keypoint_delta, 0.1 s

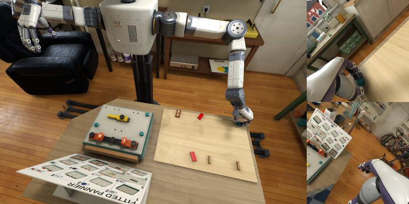R -469 321 592, 0 100 0, -21 0 -98, 96, tips 15 -12 123, 21 106 124, 4 106 125, -13 107 122, -28 104 102. L 506 749 434, 0 100 0, -92 0 38, 21, tips 15 -28 125, 24 -64 125, 7 -63 125, -10 -40 66, -21 -39 59. Base. Camera 772, 0 78 62, 100 1 0

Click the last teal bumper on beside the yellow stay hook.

R501500500 L501502500505500499495500504t500497499i500502500m500502500r500500500l501500499 B500500500
